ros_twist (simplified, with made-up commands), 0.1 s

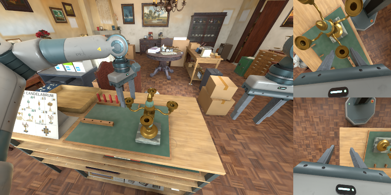R 418 -377 1147, 0 0 -100, 24 97 0, 66. L 533 114 1125, 0 -3 -100, -87 49 -2, 66. Base. Camera 142 2 1445, 80 3 -60, 4 -100 0

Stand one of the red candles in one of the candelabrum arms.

right_twist: {linear: {x: 0.000, y: 0.000, z: 0.000}, angular: {x: 0.00, y: 0.00, z: 0.00}}
right_gripper: {position: 0.066}
left_twist: {linear: {x: 0.001, y: -0.001, z: 0.041}, angular: {x: 0.00, y: 0.00, z: 0.00}}
left_gripper: {position: 0.066}
cmd_vel: {linear: {x: 0.000, y: 0.000}, angular: {z: 0.00}}
